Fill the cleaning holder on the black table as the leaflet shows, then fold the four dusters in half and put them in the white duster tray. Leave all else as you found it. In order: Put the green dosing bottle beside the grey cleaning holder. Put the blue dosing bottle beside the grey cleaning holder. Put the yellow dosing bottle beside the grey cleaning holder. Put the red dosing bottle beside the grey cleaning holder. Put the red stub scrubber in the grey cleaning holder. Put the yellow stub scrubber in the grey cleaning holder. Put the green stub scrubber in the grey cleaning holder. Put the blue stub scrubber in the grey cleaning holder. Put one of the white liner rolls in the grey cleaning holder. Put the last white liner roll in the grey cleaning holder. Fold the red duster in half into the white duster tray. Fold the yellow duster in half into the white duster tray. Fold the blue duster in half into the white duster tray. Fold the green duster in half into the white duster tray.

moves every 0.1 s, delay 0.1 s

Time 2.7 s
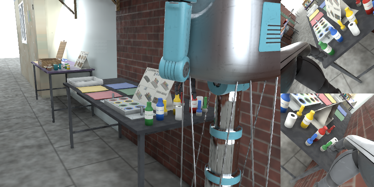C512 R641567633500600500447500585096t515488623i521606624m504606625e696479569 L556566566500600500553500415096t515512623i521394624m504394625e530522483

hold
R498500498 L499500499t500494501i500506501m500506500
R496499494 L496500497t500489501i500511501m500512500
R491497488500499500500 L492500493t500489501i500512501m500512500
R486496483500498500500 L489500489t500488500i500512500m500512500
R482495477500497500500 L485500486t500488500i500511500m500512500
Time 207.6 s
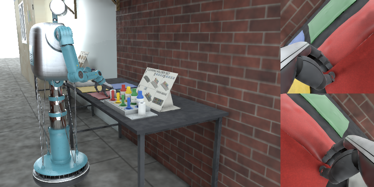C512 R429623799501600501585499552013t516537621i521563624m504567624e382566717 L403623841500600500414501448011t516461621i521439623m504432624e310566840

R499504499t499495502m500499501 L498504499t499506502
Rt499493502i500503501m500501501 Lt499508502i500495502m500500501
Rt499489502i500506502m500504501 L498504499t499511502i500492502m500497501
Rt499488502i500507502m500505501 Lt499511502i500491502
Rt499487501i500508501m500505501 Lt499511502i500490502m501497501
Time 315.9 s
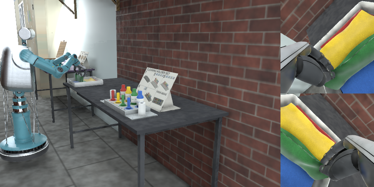C512 R344601934496600498587505549001t517541623i522558625m504556624e305580859 L320601977495600497413495450000t517458623i521442625m504445624e234575987

R491511495 L490511495
R490511495499500502500 L491511495499500502500e493505503
R490512495499500502500 L491511495499500502500
R491512495499500502500 L491511495499500502500
R491511494499500502500 L490512495499500502500
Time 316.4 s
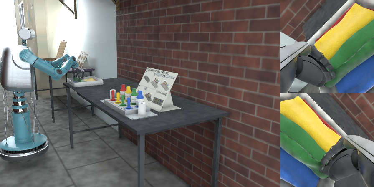C512 R339607931492600496587509549001t517541623i522558625m504556624e303584856 L314607974493600496414491450000t517458623i521443625m504446624e231579988

R491511494499500502500 L490511495499500502500
R491511495e498505492 L491511494499500502500
R490511495499500501500 L491511494
R491510495499500502500 L491510495499500501500
R492509496499500502500 L492509496499500502500
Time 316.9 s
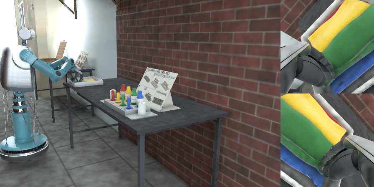C512 R333613928490599494586512549001t517541623i522558625m504556624e301588852 L309613971490599494414488451000t517458623i521443625m504446624e227583987

R494507496t501521491 L494507497
R496505497499500501500 L496505498499500501500
R498503499 L497503499
R499502500
hold
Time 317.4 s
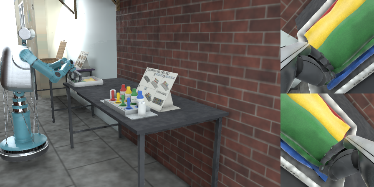C512 R331616927488599493586514549001t517541623i522558625m504556624e300590851 L306616970488599493414486451000t517458623i521443625m504446624e225585987

Rm501493497
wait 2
Rt500513494i498489495m500497498 Lt501488495i499510496m500502499
Rt499498499i499500499m500505500 Lt499502500i500500499m500494501
Rt498488501i499507500m500509501 Lt499513501i500492500m500489501
Rt498486502i500509501m500510501 Lt499515502i500491501m500489501
Rt499487502 Lt499514502i500492501
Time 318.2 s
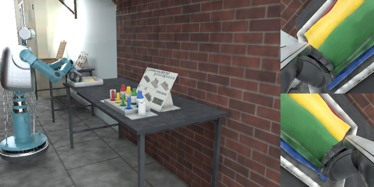C512 R331616927488599493586514549011t516535623i521561625m504562625e300590851 L306616970488599493414486451011t516465623i521439625m504438625e225585987

Rt500494501i500503500m500503500 Lt499506501
Rt500499500 Lt500501500i500499500
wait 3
R500497500 L500498500
R500494500 L500495499
R500490500 L500490499
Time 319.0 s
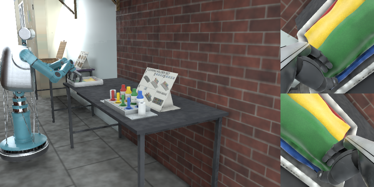C512 R331616927488599493586514549024t515527624i521566625m504567625e300590851 L306616970488599493414486451025t515473624i521433625m504433625e225585987

R499487500500499499500 L500487500
R500483500 L500483500501500499500
R500479500501500499500 L500480500
R500477500 L501477500
R501476500t500496500i500504500m500503500 L501476500500501499500t500503500i500497500m500497500
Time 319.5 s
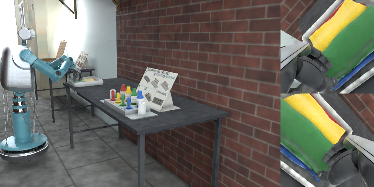C512 R331608927489599494586512550024t515527624i521566625m504567625e302587852 L306608970489599494414487451025t515473624i521433625m504433625e227582988

R501476501501500499500t500491500i500509500m500509500 L501476500501501498500t500508500i500492500m500492500
R501476501501500497500t500486500i500514500m500514500 L501476501502500497500t500514500i500487500m500487500
R502476501502500496500t500484500i500516500m500516500 L502476501502500497500t500516500i500484500m500484500
R502476501502500496500 L502476501502500497500e505488504
R502477501502500496500 L502477501502500496500e505488504
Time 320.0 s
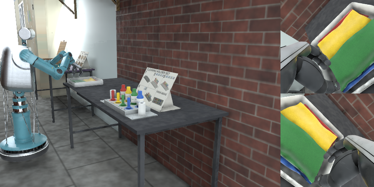C512 R332595927493600496586508550050t515515624i521580625m504580625e305582855 L307595970493600496413492451050t515485625i521421626m504421625e230577989

R502478501502500497500 L502479501502500496500
R502481501502500497500 L502482501502500497500
R501485501 L502485501502500498500
R501490501501500498500 L501489501
R501493501 L501493500500500499500
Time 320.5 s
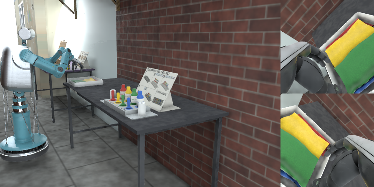C512 R333584928499600500587501550062t515508624i521586625m504586625e307578857 L308584971499600500413499451062t515492624i521414625m504414625e233572991

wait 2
L500500500
hold
R500499500
R500495500e499496500 L499495500e500498497
R500488500e495491501 L499488500e499494493
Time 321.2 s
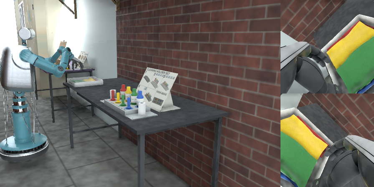C512 R333582928500600500587500550062t515508624i521586625m504586625e307577857 L309582971500600500413500451062t515492624i521414625m504414625e233571991

R499481499500500499500e492485502 L499481499501500499500e498487490
R499476499e491481503 L499477500e498482490
R499473500e492478504 L500472500e500479490
R500476500e493478503 L500476500e500480491
R500480500e493480501 L500480500e498481492
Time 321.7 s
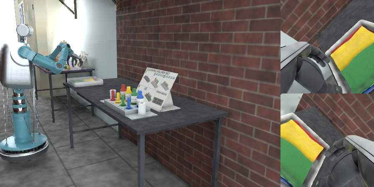C512 R333571928501600500587499550062t515508624i521586625m504586625e304568859 L308571971501600501413501451062t515492624i521414625m504414625e233564986

R500481500e493480500 L500481500e498481493
R500480500e493480500 L500480500e498481493
R500480500e493480501 L500480500e498481493
R500481500e493480501 L501481500e498481493
R500480500e493480501 L501481500e498481493
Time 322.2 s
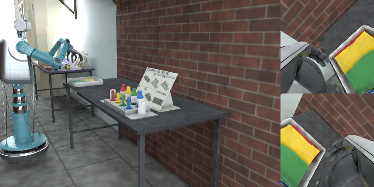C512 R333560928501600500587499550062t515508624i521586625m504586625e300557860 L308560971501600501413501451062t515492624i521414625m504414625e232553982

R500480500e493480502 L500480500e499481492
R501482501e493481502 L500481500e499482492
R501487501e492484501 L500487500500500501500e497485491
Re492491501 L501494501e498493492
R500499500500500501500 Le499499495
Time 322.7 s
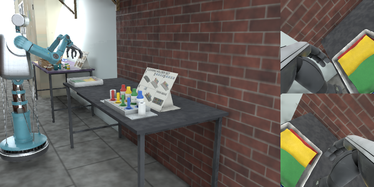C512 R333550928501600500587499550062t515508624i521586625m504586625e296546860 L309550971500600501413500451062t515492624i521414625m504414625e231544978

L500501500
hold
hold
hold
hold
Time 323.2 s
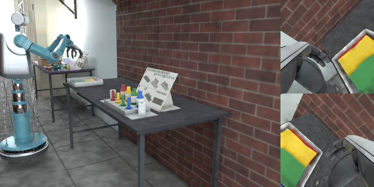C512 R333550928500600500587500550062t515508624i521586625m504586625e295546861 L309550971500600501413500451062t515492624i521414625m504414625e231543976

hold
L500500500
hold
hold
hold
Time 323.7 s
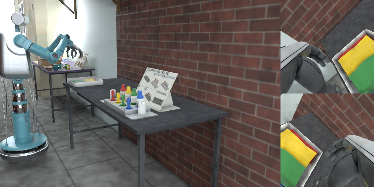C512 R333550928500600500587500550062t515508624i521586625m504586625e295546861 L309550971500600501413500451062t515492624i521414625m504414625e231543976

hold
hold
hold
hold
hold
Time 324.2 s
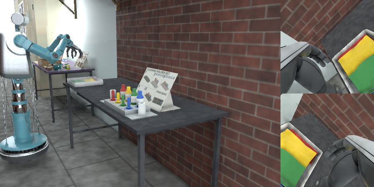C512 R333550928500600500587500550062t515508624i521586625m504586625e295546861 L309550971500600501413500451062t515492624i521414625m504414625e231543976

done
